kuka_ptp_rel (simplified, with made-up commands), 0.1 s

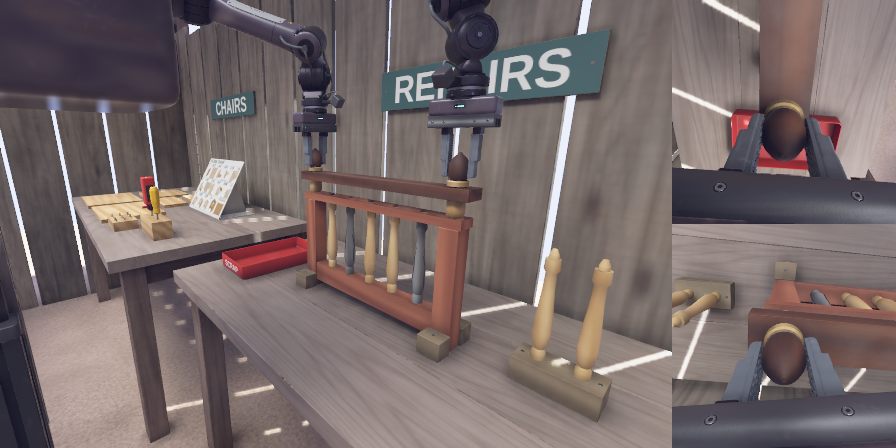R joints 112 42 -121 88 -74 16 127, 539 -270 353, 0 0 -100, -11 99 0, 35. L joints 112 21 -126 80 -67 25 -128, 569 149 353, 0 0 -100, -99 10 0, 34. Torso joints 828. Base. Camera -38 -539 406, 68 69 -25, 71 -71 0

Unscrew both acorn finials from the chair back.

R: PTP_REL {A1 1.14, A2 -0.53, A3 -1.75, A4 0.26, A5 1.10, A6 0.91, A7 -11.34}
R: GRIP(0.0)
L: PTP_REL {A1 -1.24, A2 0.59, A3 2.18, A4 -0.57, A5 -1.83, A6 -1.29, A7 10.98}
L: GRIP(0.2)
